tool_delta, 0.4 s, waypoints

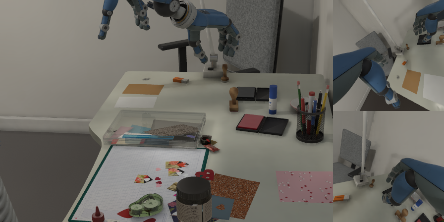R 135 606 1856, 17 94 29, 85 -29 44, 56, tips 27 34 198, 37 116 199, 7 116 200, -22 116 194. L -184 548 1997, 0 100 0, -82 0 -57, 154, tips 26 17 196, 37 -167 199, 7 -168 200, -22 -169 194. Camera 1520, -2 41 91, 100 5 0

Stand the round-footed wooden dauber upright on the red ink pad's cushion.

R581582598489503502499t500500500i500500500m500500500r500500500 L499500500500500500500
